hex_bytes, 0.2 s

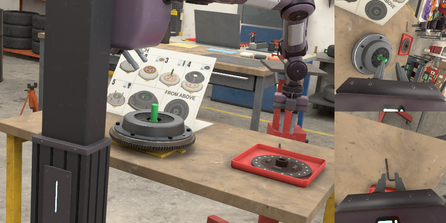R 445 427 1583, 0 100 -1, 97 0 -22, 24. L -71 243 1602, 64 71 -29, 65 -71 -28, 30. Base. Camera 1296, 2 24 97, 100 -9 0

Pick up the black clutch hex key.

800806883800800800C86800800800800800800BA1800800800
